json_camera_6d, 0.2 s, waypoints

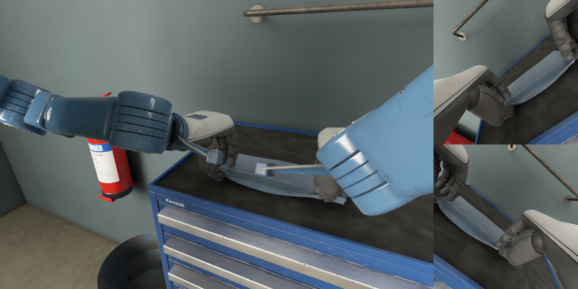R 223 90 515, 20 68 71, 30 -73 61, 0, tips 22 56 175, 38 67 177, 6 68 177, -18 70 173, -39 73 155. L 15 53 611, 21 68 70, -46 70 -54, 24, tips 22 -45 176, 30 -90 179, 5 -90 178, -19 -94 174, -41 -96 157. Camera 1303, -4 -90 -43
{"right": {"position": [0.223, 0.090, 0.515], "rotation": [-0.931, -0.091, 0.353, 0.303, -0.731, 0.611], "gripper": 0.000, "thumb": [0.022, 0.056, 0.175], "index": [0.038, 0.067, 0.177], "middle": [0.006, 0.068, 0.177], "ring": [-0.018, 0.070, 0.173], "little": [-0.039, 0.073, 0.155]}, "left": {"position": [0.015, 0.053, 0.611], "rotation": [0.864, 0.211, -0.457, -0.460, 0.702, -0.545], "gripper": 0.024, "thumb": [0.022, -0.045, 0.176], "index": [0.030, -0.090, 0.179], "middle": [0.005, -0.090, 0.178], "ring": [-0.019, -0.094, 0.174], "little": [-0.041, -0.096, 0.157]}}

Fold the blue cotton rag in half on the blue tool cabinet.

{"right": {"position": [0.223, 0.090, 0.515], "rotation": [-0.931, -0.091, 0.353, 0.303, -0.730, 0.612], "gripper": 0.000, "thumb": [0.026, 0.091, 0.160], "index": [0.028, 0.051, 0.169], "middle": [0.007, 0.059, 0.172], "ring": [-0.018, 0.070, 0.173], "little": [-0.039, 0.073, 0.155]}, "left": {"position": [0.013, 0.052, 0.609], "rotation": [0.864, 0.212, -0.458, -0.461, 0.700, -0.545], "gripper": 0.064, "thumb": [0.022, -0.024, 0.177], "index": [0.030, -0.108, 0.178], "middle": [0.005, -0.107, 0.178], "ring": [-0.018, -0.106, 0.173], "little": [-0.040, -0.111, 0.156]}}
